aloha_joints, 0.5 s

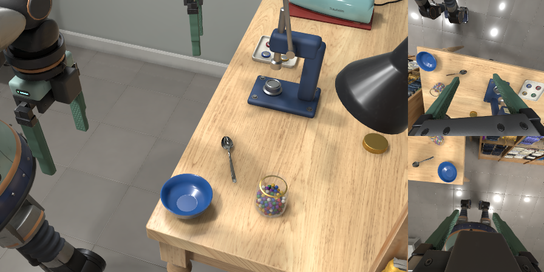R joints 132 10 -93 84 -49 98 -103, 347 8 325, 0 0 -100, 0 -100 0, 80. L joints -8 115 16 93 118 -89 26, 390 453 234, 9 -6 -99, -28 96 -8, 80. Torso joints 337. Camera 680 -347 792, -23 66 -71, 94 33 0
[-0.145, 2.009, 0.277, 1.626, 2.059, -1.558, 0.456, 1.00, 2.307, 0.169, -1.619, 1.473, -0.854, 1.711, -1.803, 1.00, 0.337]

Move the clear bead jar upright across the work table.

[0.154, 1.820, -0.057, 1.618, 2.014, -1.366, 0.941, 1.00, 2.307, 0.169, -1.619, 1.474, -0.854, 1.711, -1.803, 1.00, 0.337]
